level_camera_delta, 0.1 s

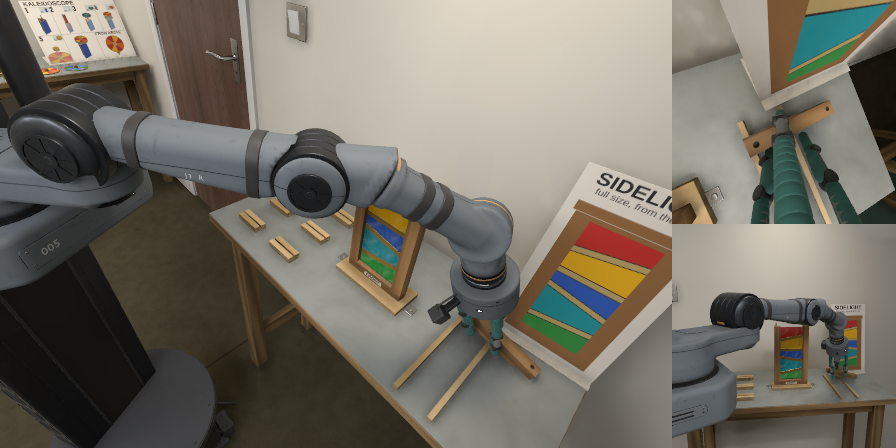R 330 558 373, 39 92 7, 84 -32 -43, 48. Base. Camera 591, 4 63 77, 100 -7 0

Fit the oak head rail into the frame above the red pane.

R501500500500500500483 B500500500
